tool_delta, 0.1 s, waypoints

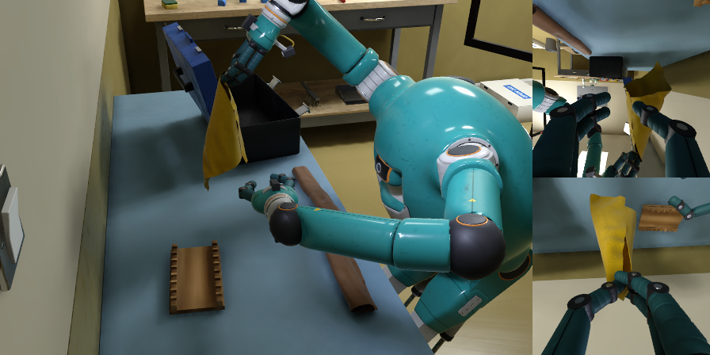R -79 415 1126, -60 79 -14, 22 0 -98, 0, tips 0 -2 144, 12 -1 146, -12 3 148. L -8 609 1003, -19 23 95, -98 -1 -20, 30, tips 0 24 145, 12 -23 147, -12 -23 147. Base. Camera 788, 0 51 86, 100 0 0

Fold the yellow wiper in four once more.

R499500499494500492500t500519488i500486492m500481489 L499505510499494500499t500500500i500499500m500500500 B500500500
